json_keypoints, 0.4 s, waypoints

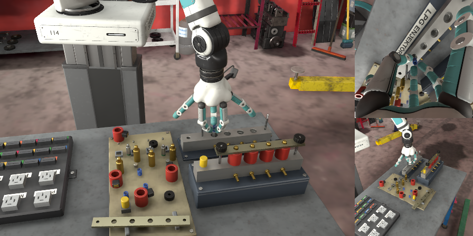R 336 426 939, -1 10 -99, 100 -4 -1, 19, tips 0 -17 147, 107 -35 134, 10 15 147, -10 14 147, -108 -35 134. Camera 1068 368 1477, -81 -5 -58, -6 100 1
{"arm": {"points": [336.9, 414.4, 1058.4, 316.6, 427.1, 939.2, 355.7, 425.7, 938.9], "thumb": [0.0, -17.4, 147.0], "index": [107.3, -34.7, 133.7], "middle": [10.5, 15.0, 147.1], "ring": [-9.9, 13.6, 146.8], "little": [-108.1, -35.1, 133.6]}}

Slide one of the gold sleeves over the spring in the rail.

{"arm": {"points": [339.0, 409.5, 1108.3, 316.4, 422.2, 989.1, 359.8, 420.9, 988.7], "thumb": [0.0, -19.6, 147.0], "index": [111.8, -35.8, 130.0], "middle": [11.5, 16.0, 147.1], "ring": [-12.0, 15.8, 146.8], "little": [-113.9, -36.6, 128.0]}}
